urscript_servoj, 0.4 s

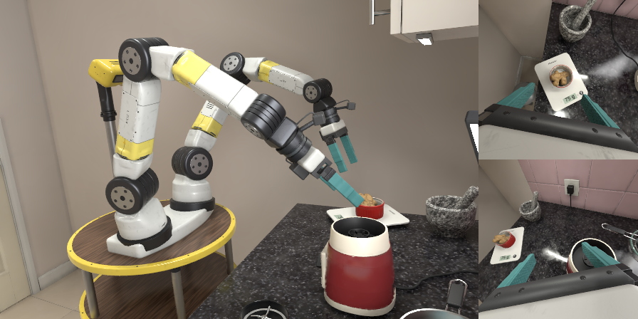R joints -12 17 -19 104 47 34 103, 696 -110 220, 55 41 -73, 59 -81 0, 110. L joints 62 25 67 104 140 -49 14, 627 270 185, 37 -3 -93, -8 -100 0, 110. Camera 874 -931 506, -46 86 -23, 88 46 -8
servoj([-0.2097, 0.3002, -0.3250, 1.8083, 0.8182, 0.5998, 1.7971]) # right
rq_move(1) # right
servoj([1.0827, 0.4364, 1.1682, 1.8101, 2.4466, -0.8514, 0.2465]) # left
rq_move(0) # left

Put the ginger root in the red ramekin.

halt
